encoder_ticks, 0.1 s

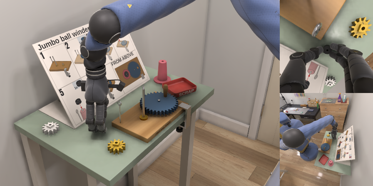R joints 129 4 -109 98 -68 36 57, 666 176 24, 0 1 -100, -61 79 1, 19, tips 0 -21 176, 15 21 178, -15 20 178. Torso joints 318. Base. Camera -44 681 651, 62 -60 -51, -70 -71 -1
3516,2090,811,3159,1272,2461,2697,19,0,-21,176,15,21,178,-15,20,178,318,0,0,2048

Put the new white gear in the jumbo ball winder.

3516,2089,811,3159,1272,2461,2697,21,0,-23,176,15,22,178,-15,22,178,318,0,0,2048
